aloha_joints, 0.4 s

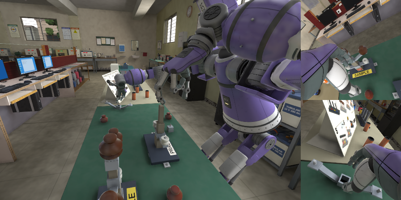R joints 101 41 -78 53 41 -92 131, 619 -473 76, 23 -10 -97, -39 -92 0, 48, tips 15 15 124, 24 78 125, 6 79 125, -10 40 66. L joints 141 67 -83 130 77 -97 75, 449 239 332, 0 0 -100, -97 -26 0, 66, tips 15 -6 124, 24 -87 125, 6 -88 125, -10 -40 66. Torso joints 384. Base. Camera 596 591 456, -20 -92 -34, -98 21 2
[2.468, 1.172, -1.451, 2.270, 1.353, -1.687, 1.304, 0.69, 0.015, -0.006, 0.124, 0.024, -0.087, 0.125, 0.006, -0.088, 0.125, -0.010, -0.040, 0.066, 1.763, 0.723, -1.357, 0.921, 0.722, -1.614, 2.281, 0.50, 0.015, 0.015, 0.124, 0.024, 0.078, 0.125, 0.006, 0.079, 0.125, -0.010, 0.040, 0.066, 0.384, 0.000, 0.000, 0.000]

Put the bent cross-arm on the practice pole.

[2.453, 1.184, -1.457, 2.281, 1.337, -1.674, 1.306, 0.69, 0.015, -0.007, 0.124, 0.024, -0.087, 0.125, 0.006, -0.087, 0.125, -0.010, -0.040, 0.067, 1.753, 0.711, -1.359, 0.903, 0.713, -1.599, 2.286, 0.44, 0.015, 0.019, 0.124, 0.024, 0.074, 0.125, 0.006, 0.075, 0.125, -0.010, 0.041, 0.065, 0.384, 0.000, 0.000, 0.000]
